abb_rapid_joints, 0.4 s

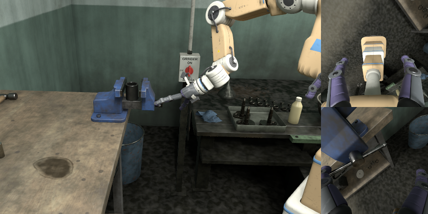R joints 157 105 130 112 51 -64 -145, 230 -608 920, 43 -64 -64, -89 -16 -43, 126, tips 0 -101 127, 0 102 129. L joints 121 -13 -98 94 -72 29 -70, 284 -25 1159, 0 0 -100, 0 -100 0, 126, tips 0 75 146, 0 -74 147. Torso joints 645. Camera 957 83 1400, -64 -64 -43, -72 70 3
T_ROB_R: MoveAbsJ [156.8,104.9,129.9,112.3,50.6,-63.8,-145.4], vmax, fine, tool0;
T_ROB_R: g_MoveTo 126.1;
T_ROB_R: Set_thumb [0.0,-101.3,126.6];
T_ROB_R: Set_index [0.0,101.9,128.8];
T_ROB_L: MoveAbsJ [121.2,-13.3,-98.4,93.6,-71.7,29.0,-70.5], vmax, fine, tool0;
T_ROB_L: g_MoveTo 126.1;
T_ROB_L: Set_thumb [0.0,74.6,146.0];
T_ROB_L: Set_index [0.0,-74.0,146.6];
Set_torso [644.9];

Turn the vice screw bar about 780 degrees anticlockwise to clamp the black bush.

T_ROB_R: MoveAbsJ [161.1,116.0,127.9,96.1,44.7,-55.3,-143.3], vmax, fine, tool0;
T_ROB_R: Set_thumb [0.0,-104.1,123.5];
T_ROB_R: Set_index [0.0,102.1,128.6];
T_ROB_L: MoveAbsJ [121.2,-13.6,-98.4,93.4,-71.7,29.1,-70.5], vmax, fine, tool0;
